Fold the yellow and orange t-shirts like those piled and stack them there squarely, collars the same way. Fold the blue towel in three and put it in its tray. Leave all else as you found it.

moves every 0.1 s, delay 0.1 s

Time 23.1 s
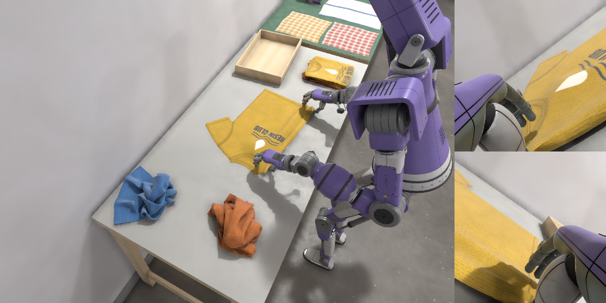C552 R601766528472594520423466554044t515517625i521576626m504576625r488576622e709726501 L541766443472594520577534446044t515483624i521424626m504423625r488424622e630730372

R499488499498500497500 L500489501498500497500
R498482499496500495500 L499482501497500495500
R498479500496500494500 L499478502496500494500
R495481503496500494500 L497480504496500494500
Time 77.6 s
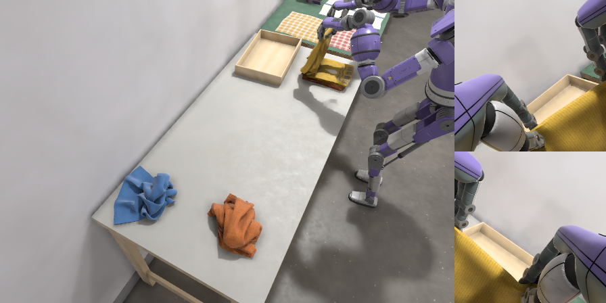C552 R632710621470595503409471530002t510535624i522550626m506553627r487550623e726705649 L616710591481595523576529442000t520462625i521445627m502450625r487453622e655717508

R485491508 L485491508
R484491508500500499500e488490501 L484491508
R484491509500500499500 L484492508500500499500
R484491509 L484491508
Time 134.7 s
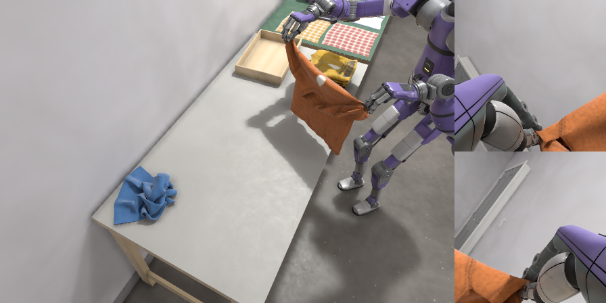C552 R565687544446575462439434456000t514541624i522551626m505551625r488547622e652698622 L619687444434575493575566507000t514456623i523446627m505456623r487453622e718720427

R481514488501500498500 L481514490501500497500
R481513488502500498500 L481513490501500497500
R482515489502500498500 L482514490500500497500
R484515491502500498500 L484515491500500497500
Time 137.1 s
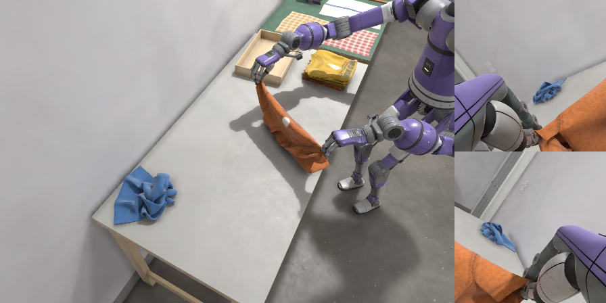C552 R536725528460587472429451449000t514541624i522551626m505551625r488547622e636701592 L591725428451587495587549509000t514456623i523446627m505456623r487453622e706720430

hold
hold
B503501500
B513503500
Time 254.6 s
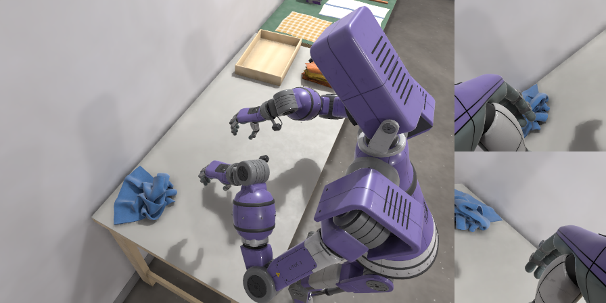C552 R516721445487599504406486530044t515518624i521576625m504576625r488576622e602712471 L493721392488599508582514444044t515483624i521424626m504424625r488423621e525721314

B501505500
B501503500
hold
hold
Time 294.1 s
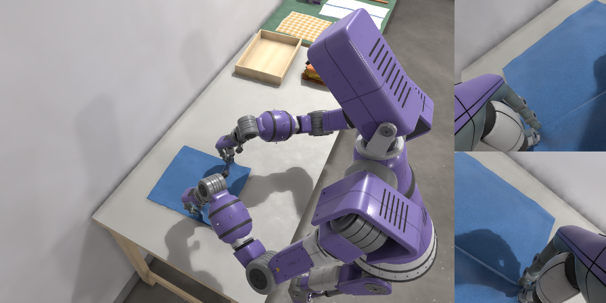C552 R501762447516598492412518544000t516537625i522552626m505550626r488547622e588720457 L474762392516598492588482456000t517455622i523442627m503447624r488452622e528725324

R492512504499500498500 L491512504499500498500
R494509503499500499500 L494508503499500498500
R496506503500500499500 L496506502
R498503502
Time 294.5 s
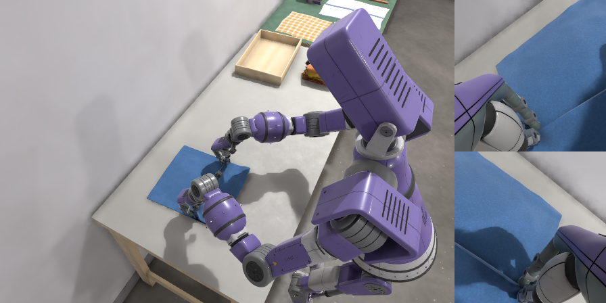C552 R498766448518598491412520544000t516537625i522552626m505550626r488547622e585719455 L471766394519598491588479456000t517455622i523442627m503447624r488452622e526724327

L499501500
R500500500
hold
Rt506547473i495471484m500485492 Lt504464477i496529485m502511494
Rt504535483i497481491m499494495r499506500 Lt502476487i497520491m502504497r499494501
Rt501507496i499503499m499510499r499514501 Lt499502499i498501497m501491500r500488501
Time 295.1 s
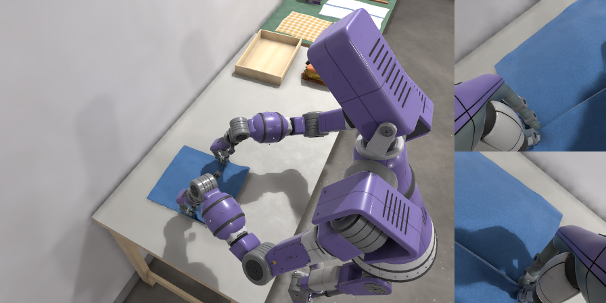C552 R498767449518598491412520544000t515537625i522552626m505550626r488547622e585719455 L471767394518598491588479457000t517455622i523442627m503447624r487451622e527724327

Rt500487499i499517500m500516499r499522500 Lt498521502i499488498m501485500r499478500
Rt500483499i499520499m501519500r500517500 L499500500t498525503i499487499m500483501r500482500
Rt500481500i499519498m500515500r501509499 Lt499523502i500487500m500487501r500488499
R499499500t500492500i500508499m500507500r501505499 Lt500509501i500495501m500494501
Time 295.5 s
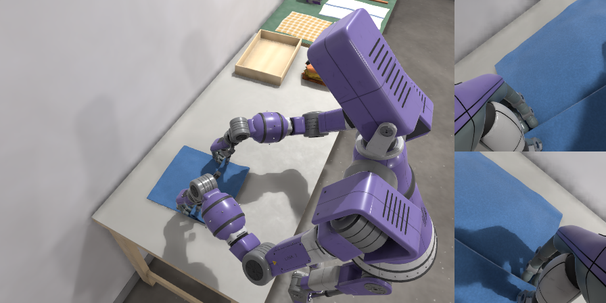C552 R498767449518598491412520544029t515525624i521569626m504569625r487569622e585719455 L470767394518598491588479457030t515475624i521430625m504430625r487430622e526724327

Rt500499500i500501500 Lt500501500m500499500
Li500501500m500501500
R499500500 L500499500
R499499501 L499498500
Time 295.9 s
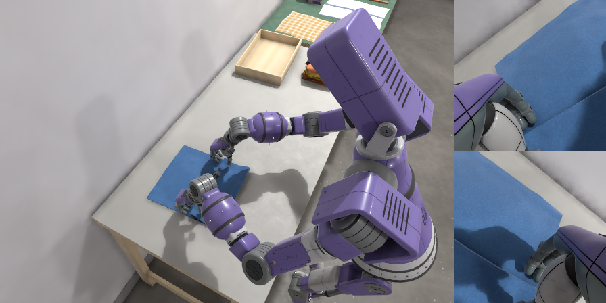C552 R497766449518598491412520544036t515521624i521572625m504573625r488572621e584719455 L471766394518598491588479457036t515479625i521428625m504428625r487428621e526724327

R498498501 L498498501
L498499501
R498499500 L498499501
R499499501
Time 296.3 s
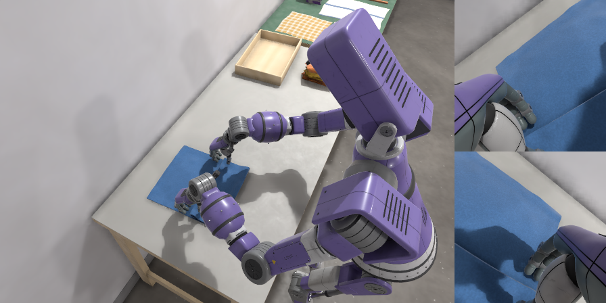C552 R497766449518598491412520544036t515521624i521572625m504573625r488572621e584719455 L470766394518598491588479457036t515479624i521428625m504428625r487428621e526723328

R499499501 L499499501
R499498500 L499498501
R499494500 L499494500500500501500
R498489501501500502500 L498488500501500502500
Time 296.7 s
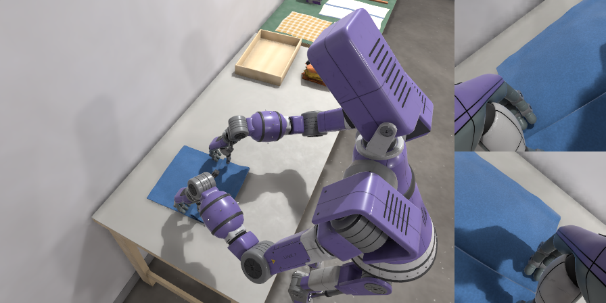C552 R496765449518598491412520544036t515521624i521572625m504573625r488572621e583718455 L469765395518598491588479457036t515479624i521428625m504428625r487428621e525723328

R496483502502500503500 L496482502502500503500
R493479503502500504500 L493479504502500504500
R488479506502500505500 L488480506502500504500
R486485507502500504500 L486485507502500504500
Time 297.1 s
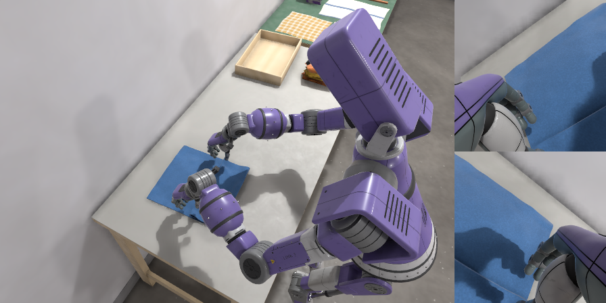C552 R494757451513599493411515544036t515521624i521572625m504573625r488572621e582717457 L467757396513599493589485456036t515479624i521428625m504428625r487428621e523721328

R490492505 L490492505
hold
R500500500 L500500500
hold
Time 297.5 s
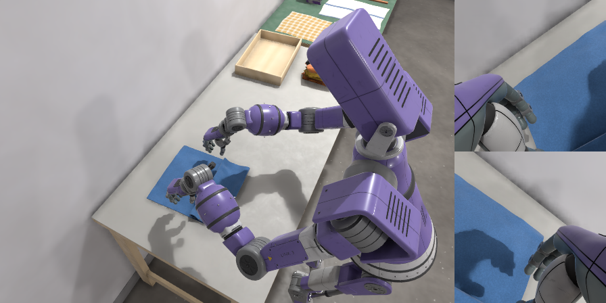C552 R490754452511599495411512544036t515521624i521572625m504573625r488572621e580715457 L463754398511599495589488456036t515479624i521428625m504428625r487428621e522720329

R498499501500500501500 L498499501
R488496506501500502500 L488496506501500502500
R476493511501500503500 L477493511501500503500
R470493514501500504500e479486499 L470493514502500504500
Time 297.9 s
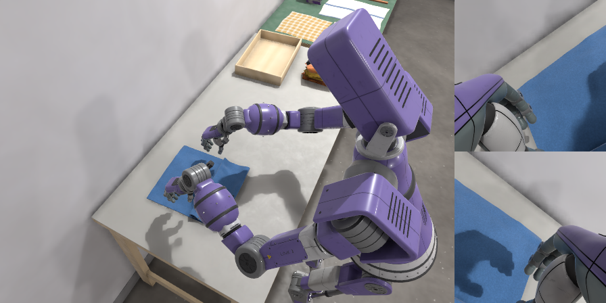C552 R485753455508600496411509544036t515521624i521572625m504573625r488572621e577714456 L458753400508600496589491456036t515479625i521428625m504428625r487428621e520718333

R470496515502500504500 L470496515502500504500
R473499513502500503500 L473499514501500503500
R474502512502500503500 L474502513501500503500
R474507513502500503500 L474507512502500503500
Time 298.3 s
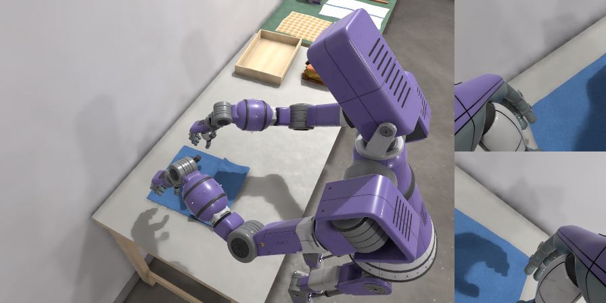C552 R473752461504600498411505544036t515521624i521572625m504573625r488572621e568708454 L446752406504600498589495456036t515479625i521428625m504428625r487428621e515712341

R474512513 L474511512502500503500
R476514511501500502500 L476514511
R480514509501500503500 L480515510501500502500
R485512507 L485513508
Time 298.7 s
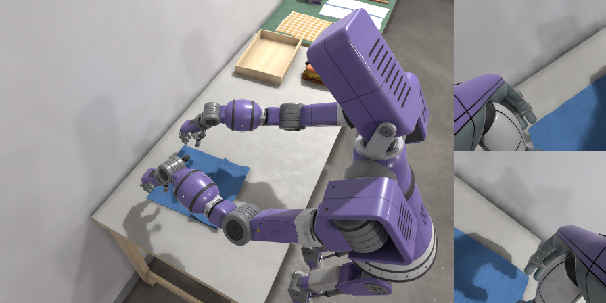C552 R462758466501600499410502544036t515522624i521572625m504573625r488572621e558701448 L435758411502600500589498455036t515479625i521428625m504428625r487427621e512704351

R490509505501500502500 L490509505500500502500
R495505503 L495505502
hold
hold
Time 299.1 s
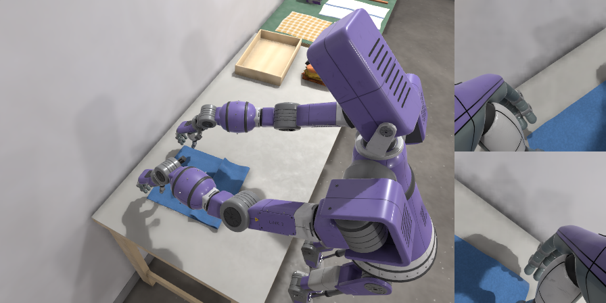C552 R460760467500600500410500544036t515522624i521572625m504573625r488572621e555699445 L433760413500600500589499455036t515479625i521428625m504428625r487428621e511700355

hold
R504500498 L504500498
R509500495 L509500496
R516501493 L516500492
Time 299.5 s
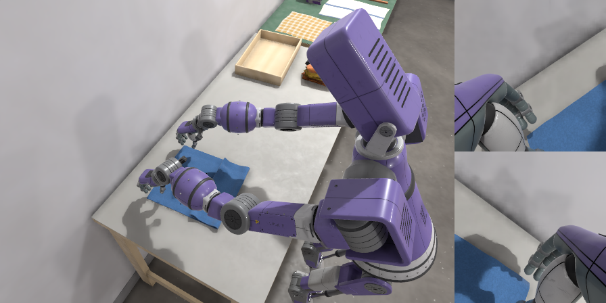C552 R461760466500600500410500544036t515522624i521572625m504573625r488572621e557701447 L435760412500600500590500455036t515479624i521428625m504428625r487428621e512703352

R521500490 L521499489
R526500488 L525500488e511525470
R528499486 L528500487
R529500486 L529501486
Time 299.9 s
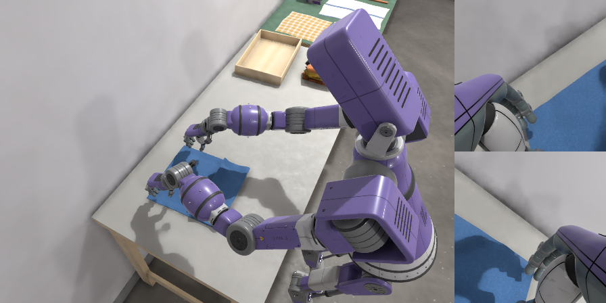C552 R473760460499600500410499544036t515522624i521572625m504573625r488572621e570711452 L447760406500600500590500455036t515479625i521428625m504428625r487428621e517714340

R529500486e526513511 L529500486
R528501487 L528500486
R528501487 L528501486
R529501486 L529502486
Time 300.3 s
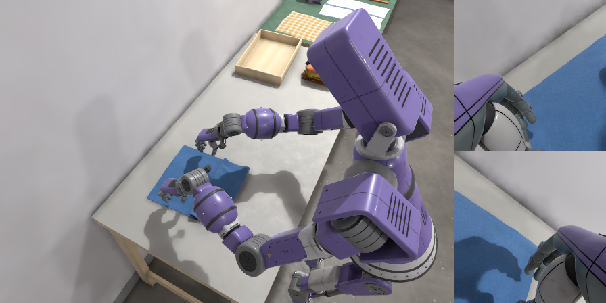C552 R484760455499600500410499544036t515522624i521572625m504573625r488572621e581717456 L457760400500600500590500455036t515479624i521428625m504428625r487428621e524722329

R529501486 L529502486
R528504487 L528504486
R524507488 L524506489
R517514491 L517514492
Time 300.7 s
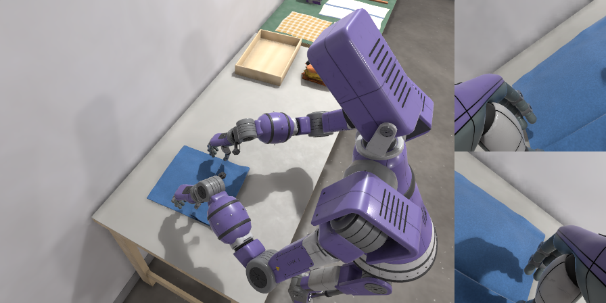C552 R496761449499600500410499545036t515522624i521572625m504573625r488572621e592721457 L469761395500600500590500455036t515479624i521428625m504428625r487427621e531727321

R510519495 L510520495
R504518498 L504519498
R501514500 L501514500
R500507500 L500507500
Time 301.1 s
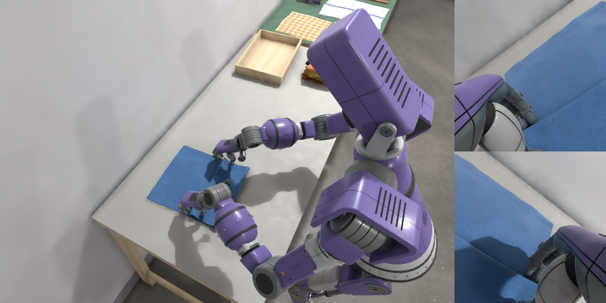C552 R499768448500600500410500545036t515522624i521572625m504573625r488572621e595724455 L472769393500600500590500455036t515479624i521428625m504428625r487428621e534729319

hold
R500501500
R500501500
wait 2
Rt500505500i500496500m500496500r500496500 Lt500495500i500504500m500505500r501505500
hold
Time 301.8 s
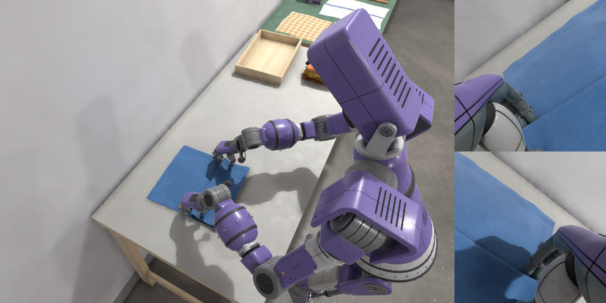C552 R499769448500600500410500544036t515522624i521572625m504572625r488572621e595724455 L472769393500600499590500455035t515478624i521428625m504428625r487428621e534729319

Ri500496500m500496500r500496500 Lt500495500i500504500m500505500r500505500
Rt500503500i500496500m500496500r500496500 Lt500495500i500504500m500505500r500505500
Rt500503500i500496500m500496500r500496500 Lt500495500i500504500m500505500r500505500
Rt500503500i500496500m500496500r500496500 Lt500495500i500504500m500505500r500505500
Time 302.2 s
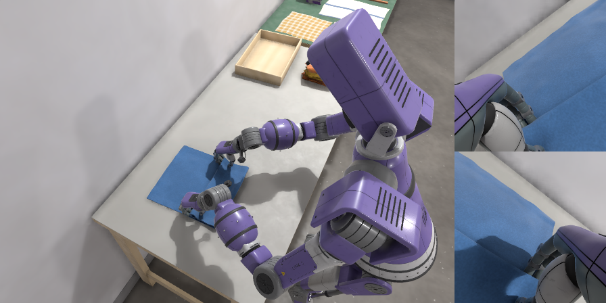C552 R499769448500600500410500544025t515526624i521567625m504567625r488567621e595724455 L472769393500600499590499455024t515473625i521434625m504435625r488435621e534729319

Rt500504500i500496500m500496500r500496500 Lt500495500i500505500m500505500r500505500
Rt500504500i500496500m500496500r500496500 Lt500494500i500505500m500505500r500505500
Rt500504500i500496500m500495500r500496500 Lt500494500i500505500m500505500r500505500
Rt500504500i500495500m500495500r500496500 Lt500493499i500505500m500506500r500505500
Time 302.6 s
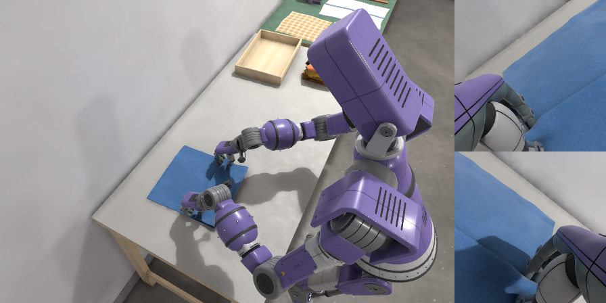C552 R499769448500600500410500544017t515530624i521562625m504562625r488561621e595724455 L472769393500600500590500455015t515469625i521438626m504441626r488441622e534729319

Rt500505500i500495500m500495500r500496500 Lt500492499i500506500m500506500r500505500
Rt500506500i500495500m500495500r500496500 Lt500496499i500507499m500506499r500505500
Rt500507500i500494500m500495500r500496500 Li500508499m500507499r500505500
Rt500506499i500493499m500494499r500496500 Li500508499m500507499r500505500
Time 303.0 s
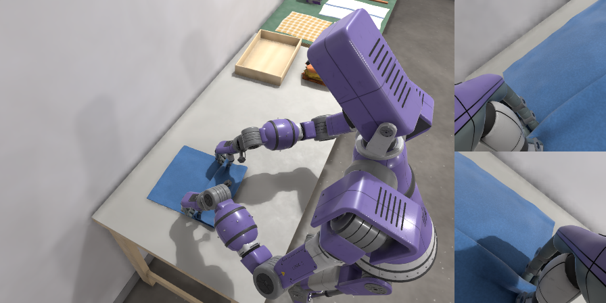C552 R499769448500600500410500544012t515531625i521559626m504557626r488557621e595724455 L472769393500600500590500455009t515467626i521442626m504446626r488447622e534729319

Rt500503499i500491499m500494500r500496500 Li500508499m500507499r500505500
Ri500491498m500494499r500496500 Li499508498
Ri500496498m500493499r500495500 Lt500486496i499508497m500505497
Rt501514497i499491497m500496498r500495500 Lt503468488i498517493m501509495
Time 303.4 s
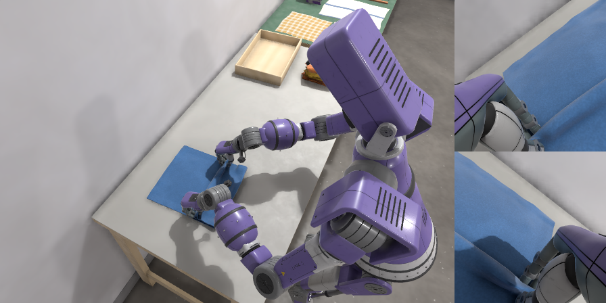C552 R499769448500600500410500544009t515529626i522554626m504552626r487551621e595724455 L472769393500600500590500455006t515470626i521447626m504450626r488453622e534729319

Rt503532489i498482493m501493496 Lt505454477i497525487m502513492
Rt505545477i497473487m501489492 Lt506452473i496527485m502515491
Rt507547473i497471485m501487492
Li496527485m503516491
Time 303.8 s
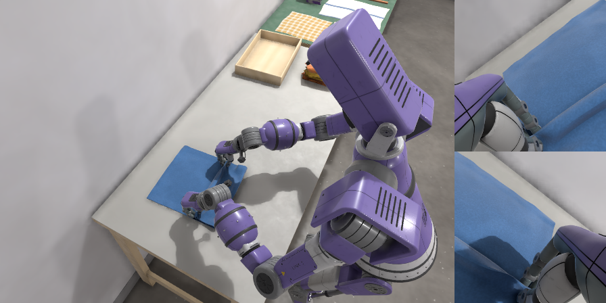C552 R499769448500600500410500544001t515535625i521551626m503551625r488547621e595724455 L472769393500600500589500455001t515465625i522449626m503450626r488453622e534729319

Lt507453473
Rm501485492
Ri497472484
R500500501t506546473 L500500499501500501500
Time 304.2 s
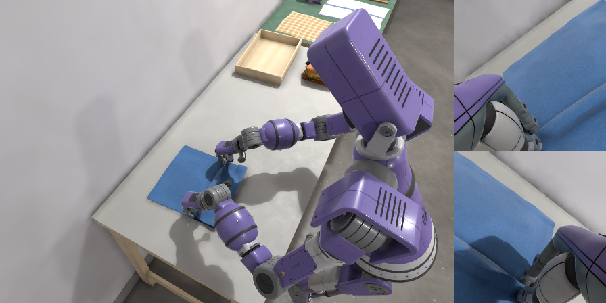C552 R499769448500600500410500544000t515535625i521550626m504551625r488547621e595724455 L472769393500600500589500455001t515465625i521449626m504450627r488453622e534729319

R500498501501500501500 L500499499501500502500
R500496501502500504500 L500497500501500503500
R500494500503500506500 L500493500502500505500
R500492501504500507500 L499492500504499507500
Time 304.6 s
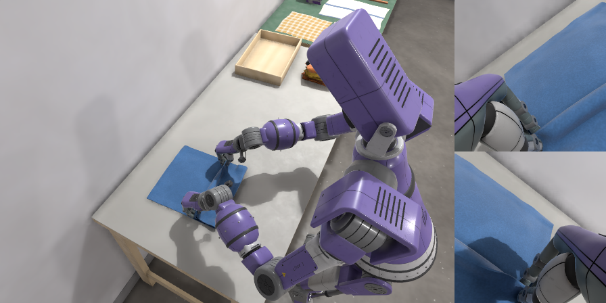C552 R499768448496600502410496544000t515535625i521551626m503551625r488547621e597724455 L472768394497600501589503455000t515465625i521449626m504450627r488453622e535729318

R500492501504500508500 L499492499504499508500
R499493501504500508500e509501502 L499493500504500509500e506501490
R499494500504500508500e508501502 L498493501504500509500
R498494501504500508500 L498495501504500508500
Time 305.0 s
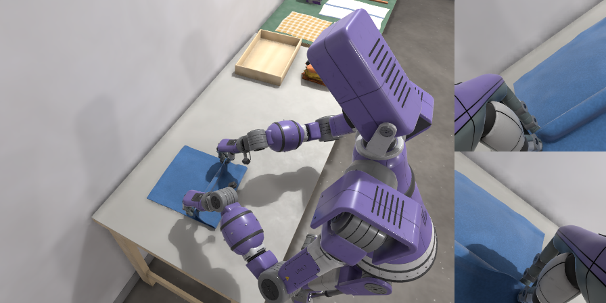C552 R498764449485599508412483544000t515536625i521551626m503551625r488547621e600725456 L471764394485599507588517456000t515464625i521449626m504449627r488453622e538730314

R498495501504500508500 L498495501504500508500
R498495501504500508500m503485492 L498496501504500508500
R498496501504500509500 L498496501504500508500
R497497502504500508500 L497497501504500508500
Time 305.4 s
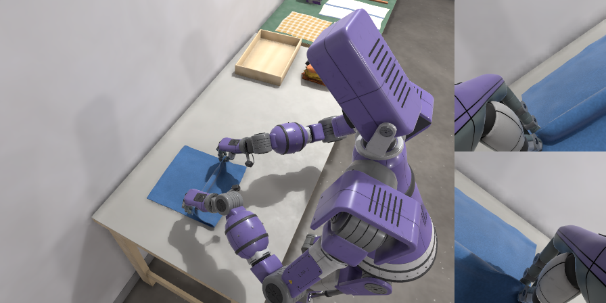C552 R497762449473595514415470542000t515536625i521551626m503551626r488547621e604727454 L470762394473595513586530458000t515464625i521448626m504449627r488453622e542732312

R497498502503500507500 L497498501504500508500
R497500501503500506500 L497500501503500506500
R498501501502500505500 L498500501502500504500
R499500501501500503500 L499500501501500503500
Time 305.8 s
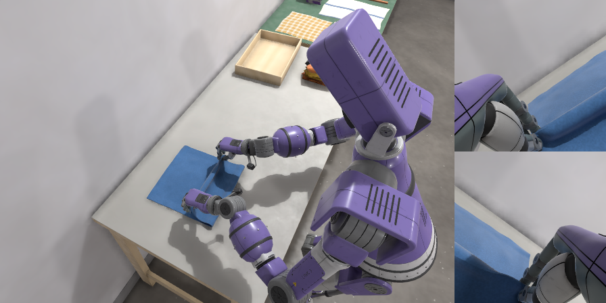C552 R495761450464591518418459540000t515536625i521551626m503551626r488547621e606728453 L468761395464591518582540459000t515464625i522448626m504449627r488453622e544733312

hold
R500500500
hold
hold
hold
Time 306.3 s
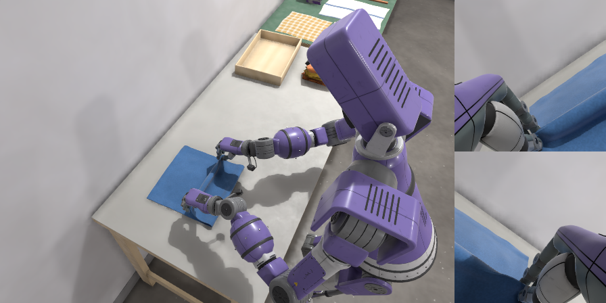C552 R495761450462591518419458540000t515536625i521551626m503551626r488547621e606728452 L468761395462591519581542460000t515464625i522448626m504449627r488453622e545733312

R499500501501500502500 L498500500501500501500
R497501502502500503500 L497500501502500503500
R495502503503500505500 L495502502503500506500
R493502503504500508500 L493503503503500508500
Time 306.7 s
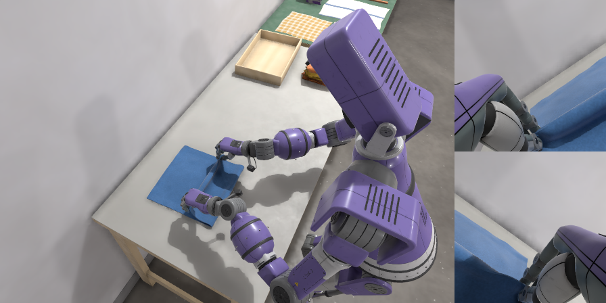C552 R493761451458588521421453539000t515536624i521551626m503551626r488547621e606729451 L467761396458588521579547461000t515464625i522448626m504449627r488453622e546734312

R493503503504500509500 L493503503504500509500
R494505503504500509500 L493504503505500509500
R495507503503500507500 L494507503503500506500
R495509503 L495509502502499503500
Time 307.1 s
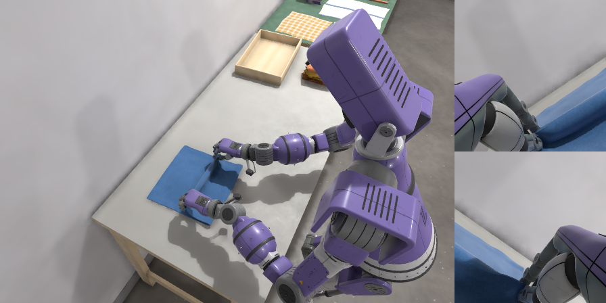C552 R490763452448581526427442536000t515536624i521551626m503551626r488547621e607732446 L463763398448582526573558463001t515464625i522448626m504449627r488453622e551736316

R496510502500500500500 L497509502500500500500
R498508501499500497500 L498508501498500497500
R501507500497500494500 L499507499497500494500
R502505499496500491500 L502505498496500492500
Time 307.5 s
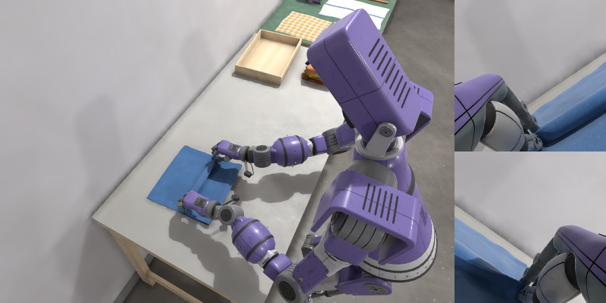C552 R490767453451584524425446537000t515536624i521551626m503551626r488547621e606731446 L462767398452584524575554463001t515464625i522448626m504449627r488453622e549735317

R503503499495500490500e492492513 L503504499495500490500
R503503498495500489500 L502502499495500490500
R503503499495500489500 L503502498495500490500
R503502499495500490500 L503502498495500489500
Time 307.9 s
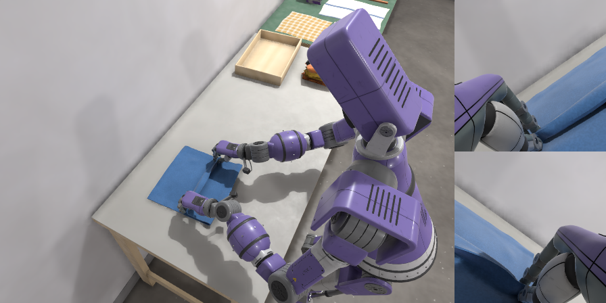C552 R491768452466593517417463541000t515536625i521551626m503551626r488547621e602728451 L464768397466593517583538459000t515464625i522448626m504449627r488453622e543733316

R503501499495500490500 L503501498495500489500e484492499
R502501499495500490500 L503501499495500490500
R502501499495500490500 L502501499495500490500
R503501499495500489500 L502502498495500489500
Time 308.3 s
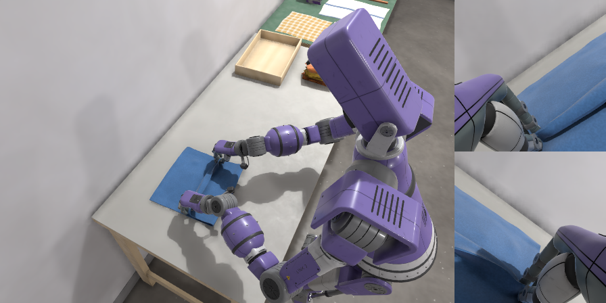C552 R493768451478597510413476543000t515536625i521551626m503551626r488547621e598725454 L466768396479597511587524457000t515464625i521449626m504449627r488453622e537730316

R503502499495500489500 L503502498495500490500
R503502499495500490500 L503501498495500490500
R503501499496500491500 L502502498495500490500
R503502499496500492500 L502502499496500491500
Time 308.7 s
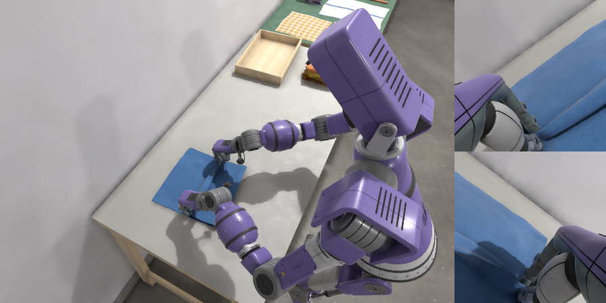C552 R495769450493600503411492544000t515536625i521551626m503550625r488547621e594723455 L468768395493600503589508455000t515464625i521449626m504450627r488453622e533728319

R502502500497500493500 L502502499497500494500
R501501500498500495500 L502502499498500496500
hold
hold
